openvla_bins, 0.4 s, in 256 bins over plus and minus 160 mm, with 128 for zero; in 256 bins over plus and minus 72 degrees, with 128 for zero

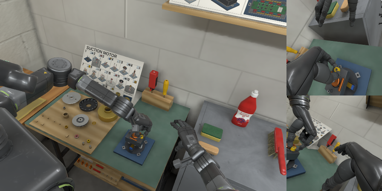R 145 185 911, -28 18 94, -11 -98 15, 96, tips 15 -12 123, 21 106 124, 4 106 125, -13 107 122, -28 104 102. L -5 189 952, -11 78 62, -91 18 -38, 4, tips 16 -32 124, 16 -58 126, 6 -44 66, -10 -42 59, -22 -41 53. Base. Camera 868, 7 -76 -64

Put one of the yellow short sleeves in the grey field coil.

128 128 128 128 128 128 255 128 128 128 128 128 128 128 128 128 128 128 128 128 128 128 128 131 131 129 128 128 0 127 128 128 128 128 128 128 128 128 128 128 129 129 129 129 128 128 128
